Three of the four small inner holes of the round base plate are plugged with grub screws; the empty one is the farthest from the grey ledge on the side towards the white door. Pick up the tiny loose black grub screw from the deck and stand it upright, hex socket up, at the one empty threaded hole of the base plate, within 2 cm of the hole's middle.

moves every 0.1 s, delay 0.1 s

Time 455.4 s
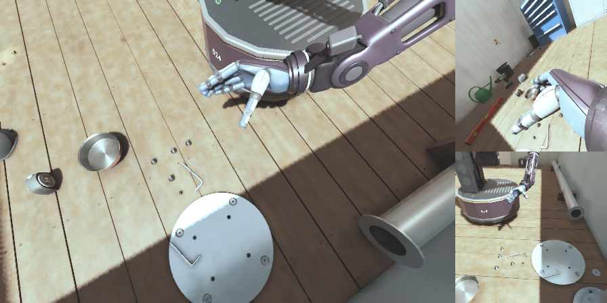C572 R499557294432527432430504572081t513490603i518589604m503590605r489590602l476588586e583497326

hold
Rm500499500
Ri498500500m500484499r500491501l500498501
Ri496500500m500463488r500464495l502480506
Ri496500500m501453468r502446473l505455497
Ri497500500m502464463r502456456l506448473
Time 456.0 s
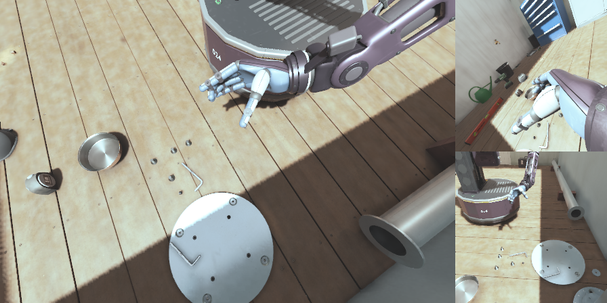C572 R499557294432527432430504572074t513490603i515589604m503563600r489566602l477576590e583497326

Rm502483472l504466460
hold
Rm500498494l500500487
Rt500501500i500499500m500500496r500500495l500501495
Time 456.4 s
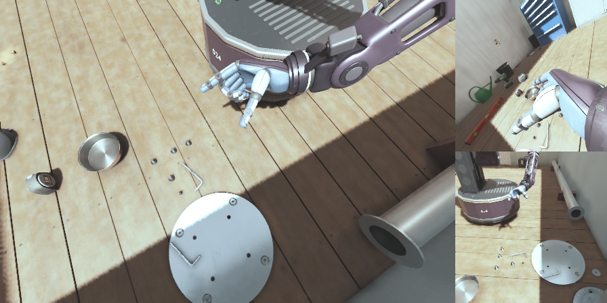C572 R499557294432527432430504572061t513489603i513589604m505536566r491533560l482532553e583497326

R498504498501499499500t500508501i499491500
R495512493503498497500t500512496i500487494e490503487
R491523487506497494500t500515490i500485488e483503478
R487531482508495491500t500513487i500489488e478506474
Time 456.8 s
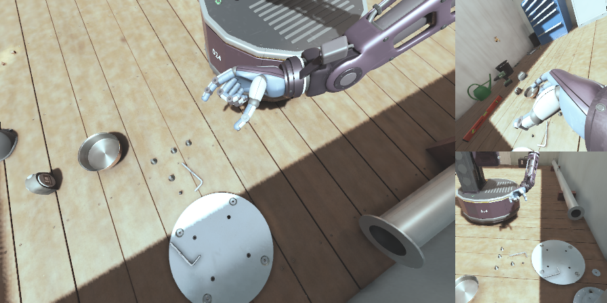C572 R497561292434531432429504570045t513499603i513577602m505537562r491533555l482533550e582498324

R484537477509492489500t500511490i500490493e474512473
R481540474510490489500t501511495i501490498e470517473
R479541471512487490500t501510498i501490499e475525481
R478538469512483491500t501505499i501494499e482536492
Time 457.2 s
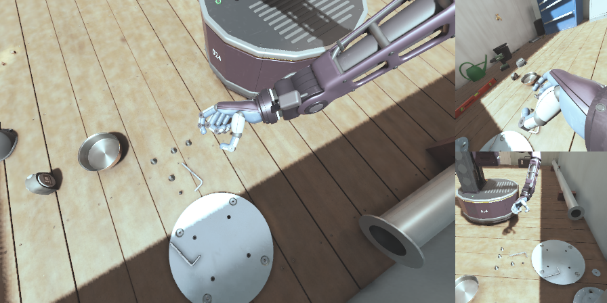C572 R491577282447549431422505563023t513514591i513563592m505537562r491533555l482533550e571502313

R480533471512482492500i501495500e490544503
R482524477510485495500t500504500i500499500e500555519
R485518481508487498500t500502499i501494498m500500499e505574540
R489517481508486498500t500502500i500499500m499500500e497575543
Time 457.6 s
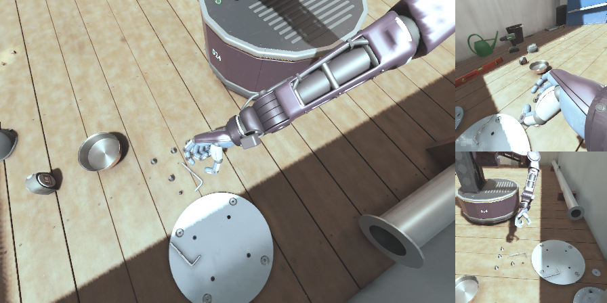C572 R483590271467563430411504545015t514519591i514558592m505537562r491533555l482533550e566519313

R489520479510481498500t500501499i500497499m499500500e480564532
R486522474512476499500t501509497i502491497m500500498r500501498l500500499e466549517
R483522474513472502500t500501500i500499500m501500500r500501500l501500500e459539509
R483519477514472504500t500500501i499503501e459531506
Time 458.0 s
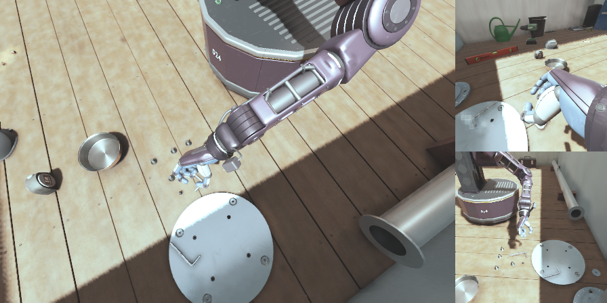C572 R478598263484573433403501525010t514522589i515553590m505536562r491534555l482533549e559545325

R484516481513472505500r500500501e459529508
R486514484513472506500m500500501l500500501e455530514
R487513488513472508500e453529519
R489513491513472508500e453523518
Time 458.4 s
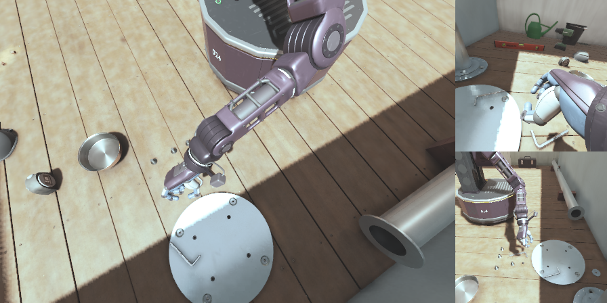C572 R472606255504586448402493481011t514522590i514556591m506537562r491534555l482533550e542557328

R490514494512472509500
R490513497512472509500
R490513500512473509500
R491512502512473509500
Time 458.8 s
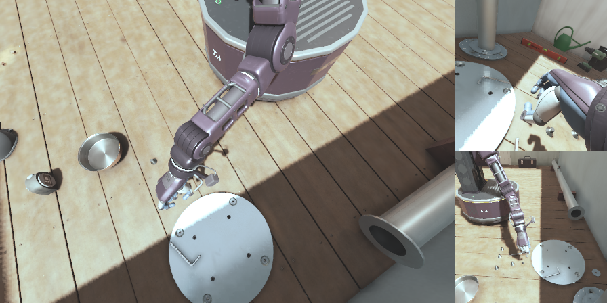C572 R467612253508594468418488444012t514522590i514556591m506536562r491534555l482533550e524564334

R491513504512473510500
R491514507512474510500
R492514509512476509500
R493512510511477508500
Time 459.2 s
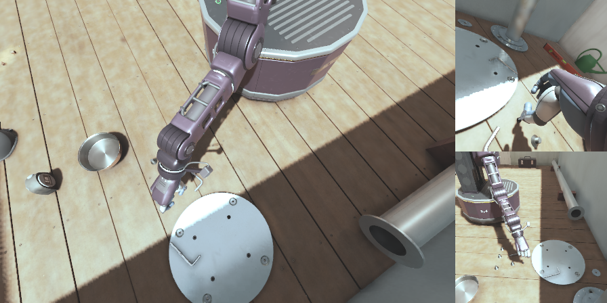C572 R464619256503599487446491417012t514522590i514556591m506536562r491534555l482533550e508566339

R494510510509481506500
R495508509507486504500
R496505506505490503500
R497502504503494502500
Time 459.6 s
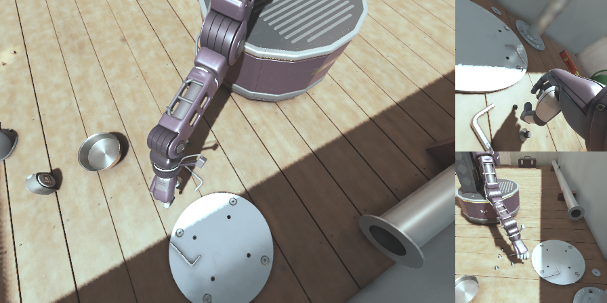C572 R461623260496600500468498405012t514522590i514556591m506536562r491534555l482533550e498564341

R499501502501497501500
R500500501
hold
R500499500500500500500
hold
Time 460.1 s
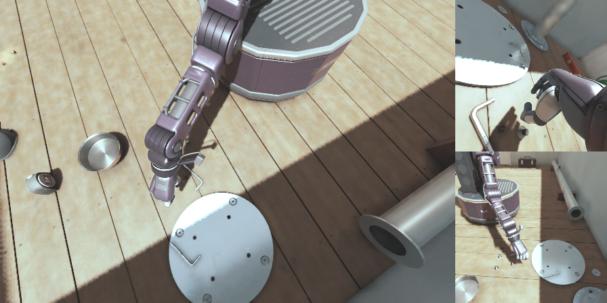C572 R460623261495600501472500404012t514522590i514556591m506536562r491534555l482533550e496564342

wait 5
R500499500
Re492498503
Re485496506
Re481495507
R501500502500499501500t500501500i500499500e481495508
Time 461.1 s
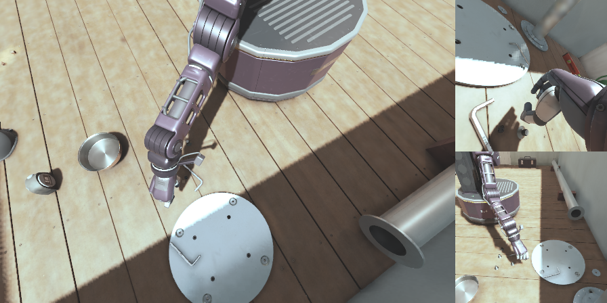C572 R460623261495600501472500404012t514522590i514556591m506536562r491534555l482533550e493563343

R502500506500495505500t501505499i501496499m500500499r500500499l500500499e485498512
R503502510500491509500t500502500i500499500m499500500r500499500e492502516
R504505514500487513500t501505498i501495498m500500498r500500499
R505507515500484516500t500499500i500499500m500500501r500500501
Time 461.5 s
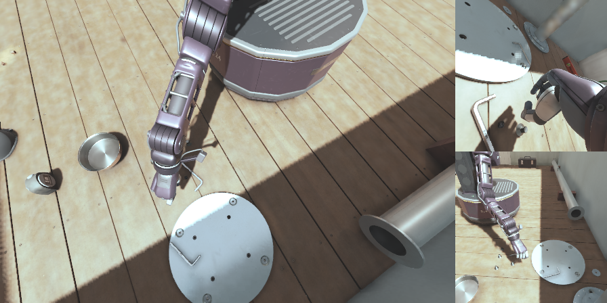C572 R461624263488599501478498402007t515525590i515554591m505536562r492534555l482533550e487562347

R505509516500482518500i500501501l500500501
R504511515500481520500m500500501
R504514513500481520500t500499501e494501516
R504515511500481520500e495500511
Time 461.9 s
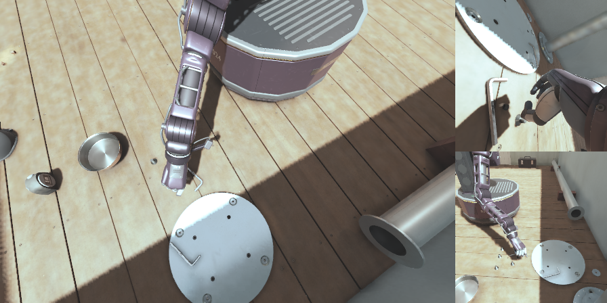C572 R462627269465593495503496400008t515525590i515554592m505536563r492534556l482533550e486564356

R503515508500483518500e497499506
R503515506500485515500e499500502
R502513503500488512500e501501499
R501509502500491509500e502501498
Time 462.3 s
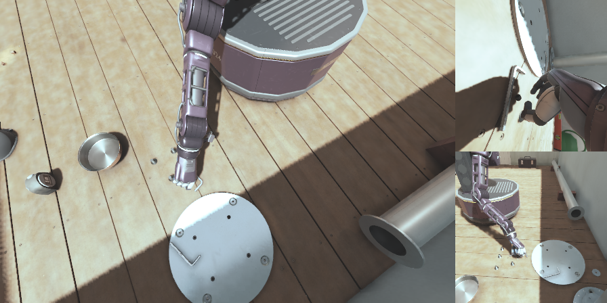C572 R462633272444581484528500404009t515524591i515555592m505536562r492534556l482533550e485564359

R500506501500494506500e501500498
R500504501500497504500e500500498
Re500500498
hold
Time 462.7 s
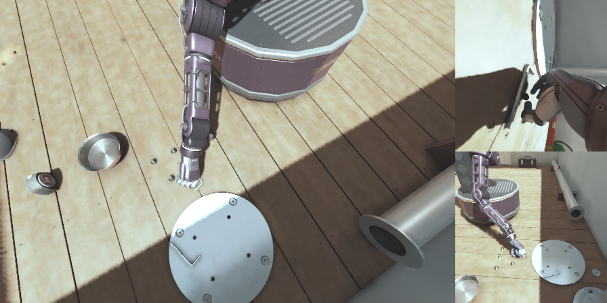C572 R462636273438576478537503407009t515524591i515555592m505536562r492534556l482533550e486565359

R499499500500500500500
hold
hold
hold
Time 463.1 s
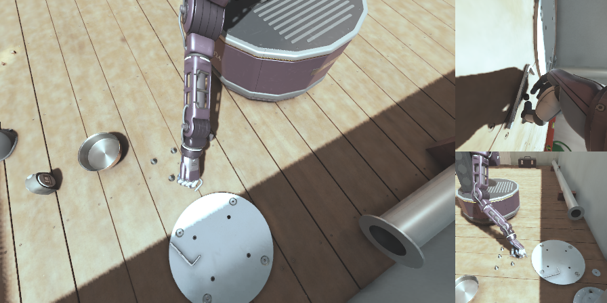C572 R462636273438575478537503407009t515524591i515555592m505536562r492534556l482533550e485564359

R500500500
R500502500
R500504501
R500504501499500500500
R500503500
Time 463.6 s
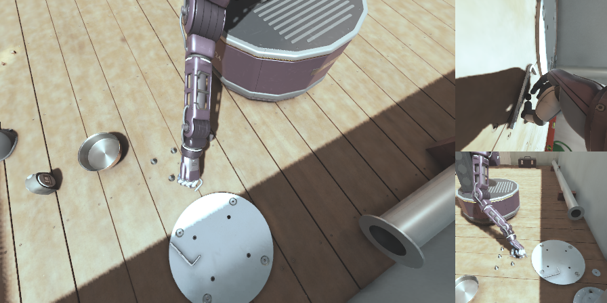C572 R462637273438575478537503407009t515524591i515555592m505536562r492534556l482533550e486565358

R500503500
R500503500
R500503500
R500499500
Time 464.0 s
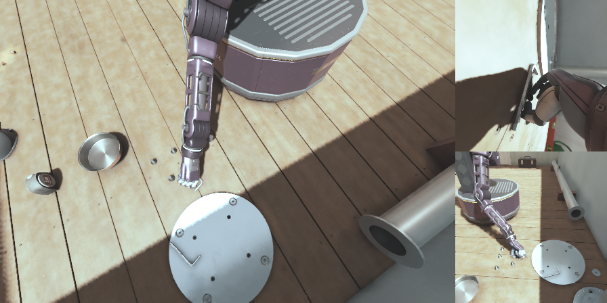C572 R462638273438575477537502407008t514524591i515554591m505536562r492534556l482533550e488565358

R500499501
hold
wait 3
Rt500505500i500495500
R500500500
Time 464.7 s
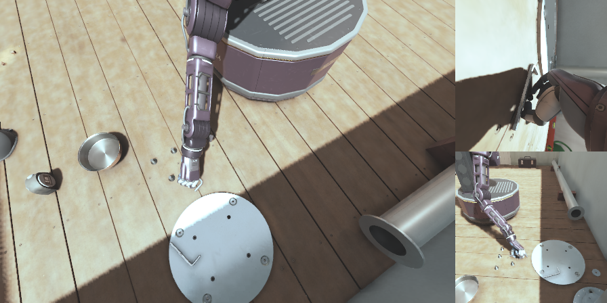C572 R462638273438575477537503407009t515524591i515555592m505536562r492534556l482533550e487565358

Ri501495500
Ri501496500
Rt500497499i500499499
Rt500499499i500497499m500500499r500500498l501500498
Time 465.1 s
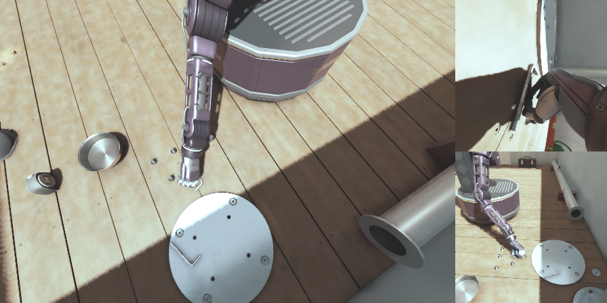C572 R462638273438575477537502407002t515529591i515551592m505536562r492534556l482533550e487565358

Rm500500498
Rt500502499i500497499m500500497r500500497
Rl500500498
Ri500497499m500500498r500500498
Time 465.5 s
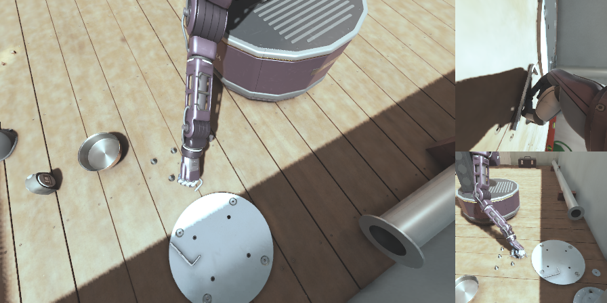C572 R462638273438575477537503407003t515527590i515549591m505536560r492534553l482533548e487565358

Rm500500498
Rt500502500r500501498l500501499
hold
hold
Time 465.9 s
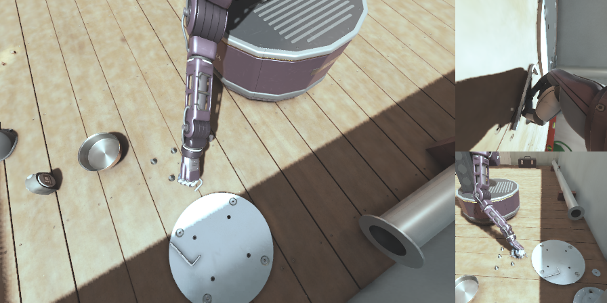C572 R462638273438575477537503407002t514527590i515548591m505536558r492534552l482533547e487565358

R501495499t501503499
R502490499500501498500
R503487497499504493500
R505487495498508488500
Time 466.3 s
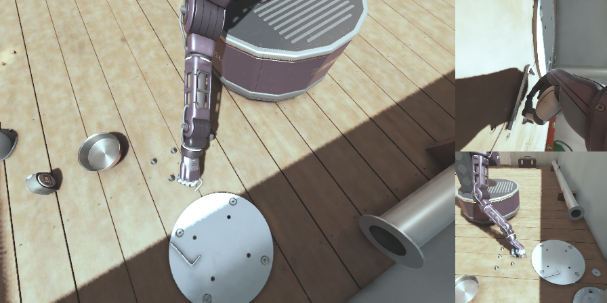C572 R463636273440577478536502407002t515528590i515548591m505536558r492535551l482534546e486565359

R509486491497511483500
R513486488497514479500
R517488484496515477500
R520490481496516475500
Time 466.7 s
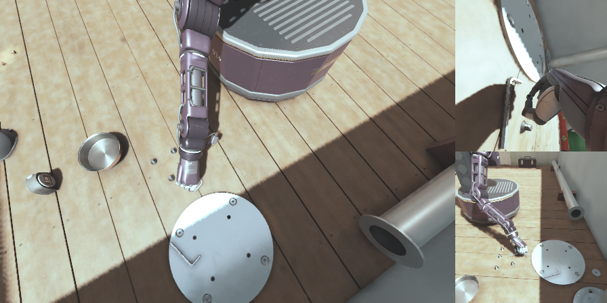C572 R467631269457589483519491402002t515528590i515548591m505536558r492535551l482534546e483563358

R524492478496517475500
R526495477496517475500
R528498477496516475500
R529501476496516475500
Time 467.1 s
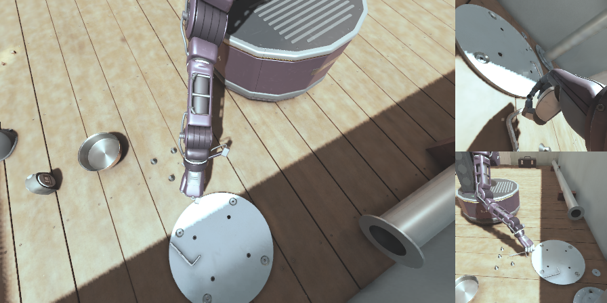C572 R478629260488598485491483402002t515528590i515548591m505536558r492535551l482534546e487564352

R528503476496516475500
R527505477496517475500
R526507479497517475500
R524509481497516476500
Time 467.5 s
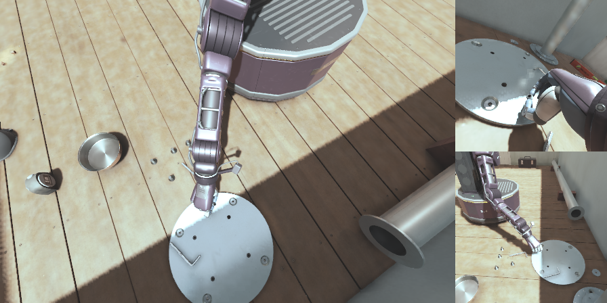C572 R491630250519596479463487408002t515528590i515548591m505536558r492535551l482534546e496564343

R520509484496514478500
R515508488497512482500
R509506493498510486500
R505504496499507491500
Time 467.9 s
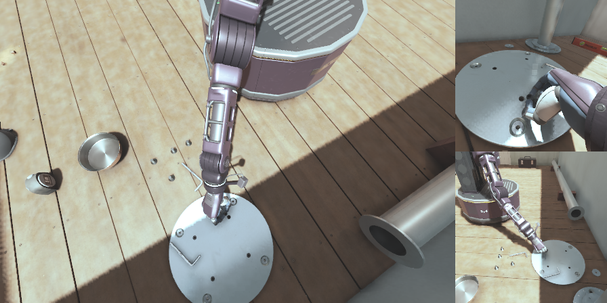C572 R499634244541586469443498418002t515528590i515548591m505536558r492535551l482534546e502561333

hold
hold
hold
R500500501
R501502500
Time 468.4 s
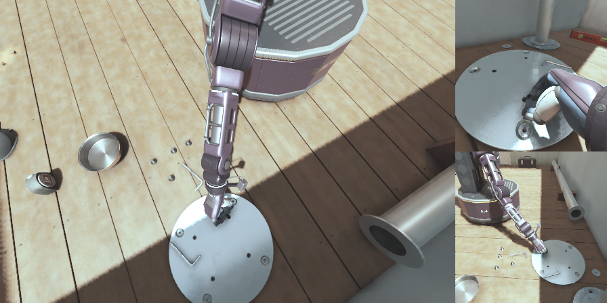C572 R500635243544583467440500420002t515528590i515548591m505536558r492535551l482534546e503559330

R500503500
R499503500499500500500
R499503500e501493490
R499503500500500500500e505489485
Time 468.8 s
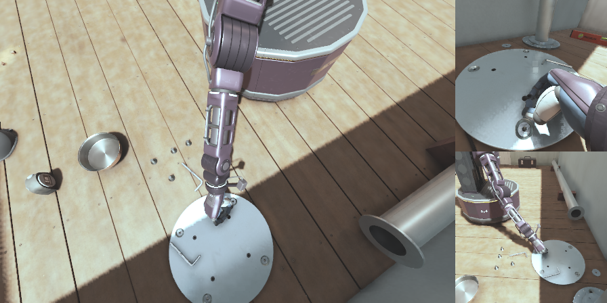C572 R500636243544583466440500420002t515528590i515548591m505536558r492535551l482534546e503559328

R498501500e507488484
R500502501e506492488
R501499501e499502503
Re496506508
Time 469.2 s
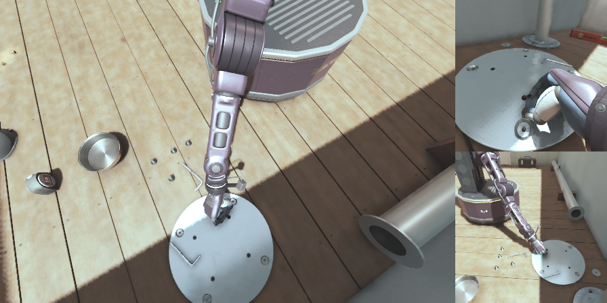C572 R500637243545583466439500420002t515528590i515548591m505536558r492534551l482534546e505555323

hold
hold
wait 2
Rt499502500
Rt500501500i500499500
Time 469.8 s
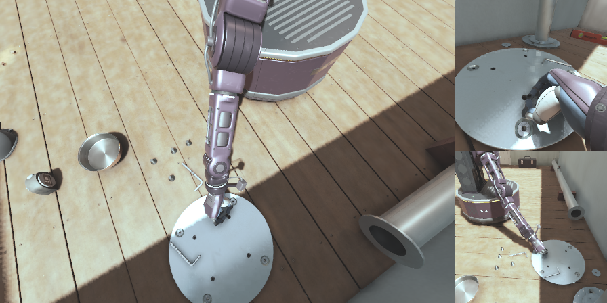C572 R500637243545583466440500420002t515528590i515548591m505536558r492534551l482534546e504556325

R501499501t500499500i500501500
Rt500496500i499504500
Rt500494501i499507500
Rt499491501i499510500m500500502r500500502l500500501
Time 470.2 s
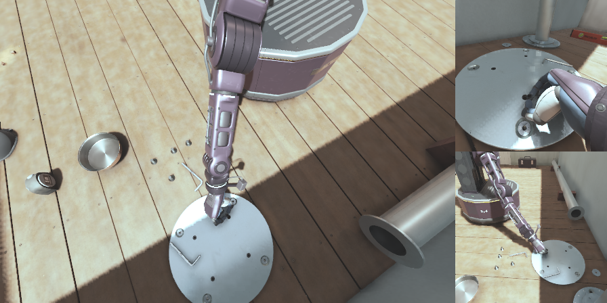C572 R500637243545583466440500420005t515526590i515550591m505536558r492534551l482534546e504556325

Rt499491501i499510500m500500503l500499502
Ri499508500m500500504r500500503l501499503
Rt498495500
Rt499501500i500499500r500499502
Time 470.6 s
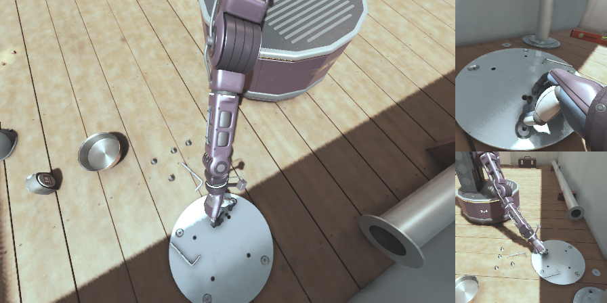C572 R500636243545583466440500420018t515517591i514561591m505536561r492534553l482533549e504556325

Rt499504499i500496500m500500499r500500499l500500499
Rm500500498r500500498l500500498
Ri500497500m500500497
Rr500500498l500500498
Rt500501500m500500498
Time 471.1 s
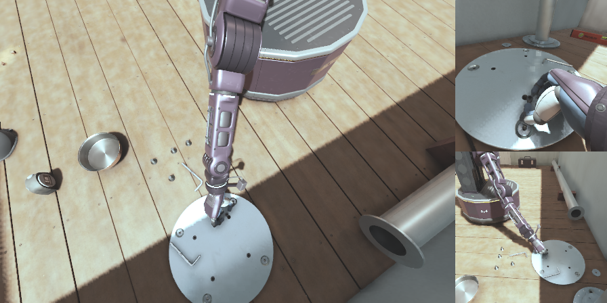C572 R500637243545583466440500420013t514521590i514557591m505536559r492534552l482533547e504556325

Rt500501500i500499500
Rt500502500
hold
R500499500e505502501
Rm500500501r500500501l500500501e507502500
Rt500498501i500502501m500500505r500500504l500500503
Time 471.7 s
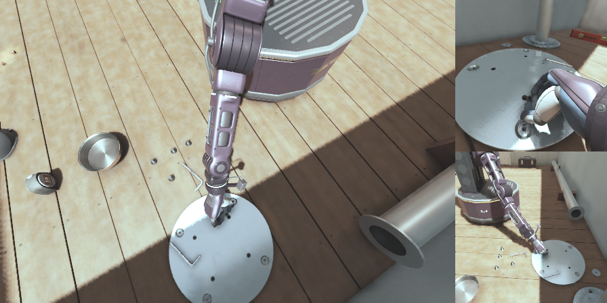C572 R500637243545583466440500420011t514523590i514556591m505536558r492534551l482533546e504557325

Re506500499
Rr500500502l501499502
Rr500500501l500500501
hold
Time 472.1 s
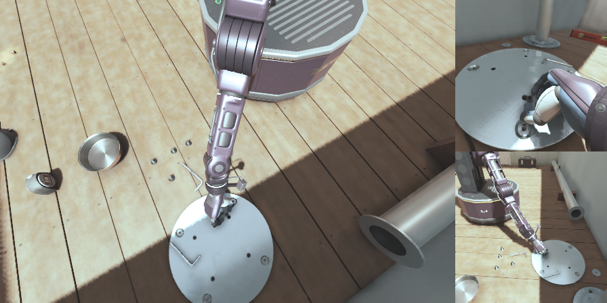C572 R500636243545583466440500420013t515521590i515558591m505536563r492534555l482533550e506557325

Ri499501500
R500499500t499499500
Re504500499
hold
Re506499497
hold
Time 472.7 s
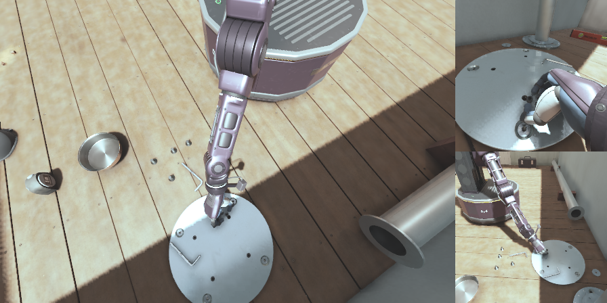C572 R500636243545583466440500420014t514521590i514558591m505536563r492534555l482533550e508557325

Re505498496
hold
Re504497496
hold
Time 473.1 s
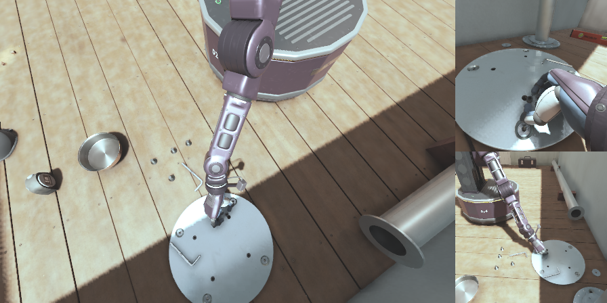C572 R500636243545583466440500420014t514520590i514558591m505536563r492534555l482533550e509556323

Re503497495
hold
Re502496495
Ri500499500
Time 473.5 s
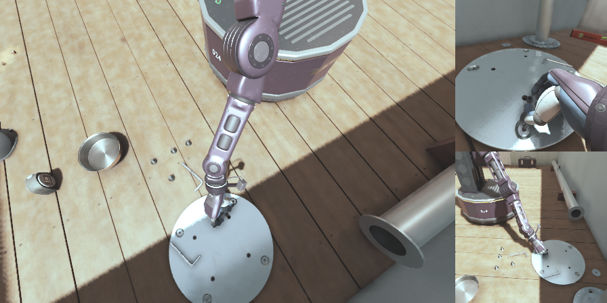C572 R500636243545583466440500420014t514520590i514558591m505536563r492534555l482533550e511555322

R500498500t499492501i499509500e505496495
R499494501t499485503i499514503e517497495
R500486502
R500477504t499493502
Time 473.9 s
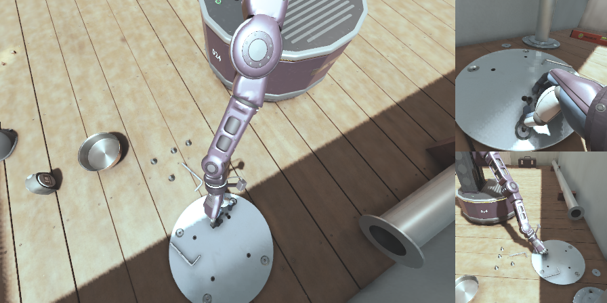C572 R500636243545583466440500420025t513514592i513566592m505536563r492534555l482533550e514554320

R500469507501500501500
R500463515501500502500
R500460522502500503500
R500465526502500503500e539488500
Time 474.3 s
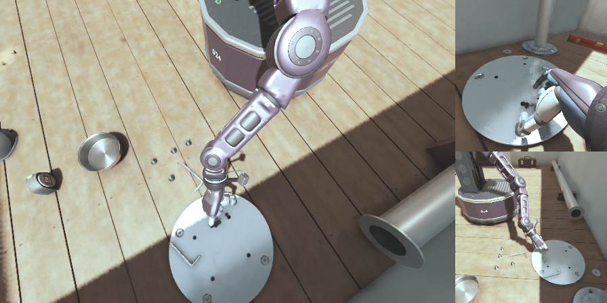C572 R500624246544584467440500420035t512506594i513572594m505536563r492534555l482533550e533551318

R499472525502500503500
R499481521
R499487514501500501500
R499494507
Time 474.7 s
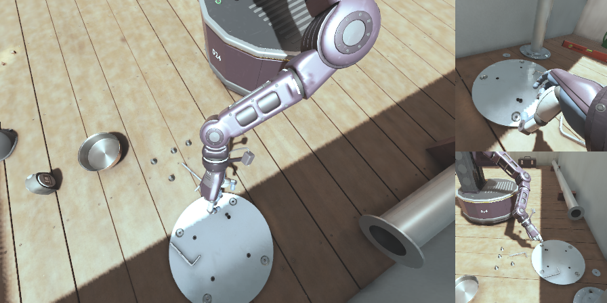C572 R500613256541586470440500420035t512507594i513572594m505536563r492534555l482533550e546547319

hold
hold
hold
hold
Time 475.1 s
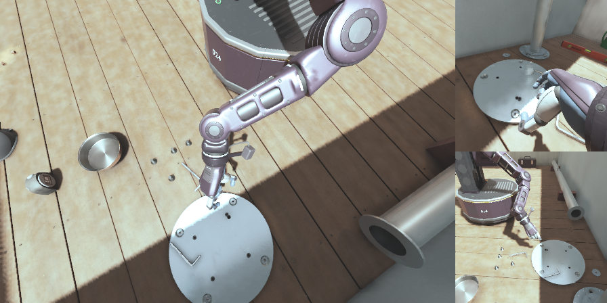C572 R500611258540587470440500420035t512507594i513572594m505536563r492534555l482533550e547547319

hold
hold
hold
hold
